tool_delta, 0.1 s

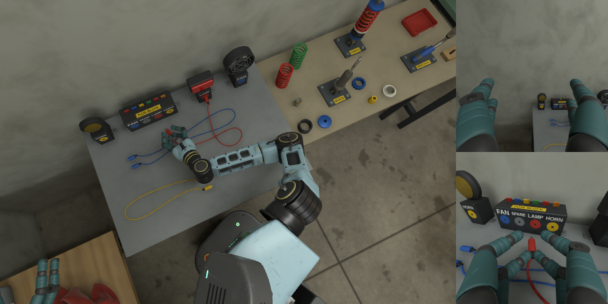R -218 1044 347, -60 35 72, 77 0 64, 25, tips 19 -21 131, 19 21 131, -19 9 131, -19 -8 131. L -420 619 -96, -38 7 92, 92 -3 39, 112, tips 19 66 131, 19 -66 131, -19 -66 131, -19 66 131. Base. Camera 1127, 0 97 26, 100 0 0

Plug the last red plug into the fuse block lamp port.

R499486529474501510501t500501500i500500500m500484492r500515492 L500500500500500500500 B500500500
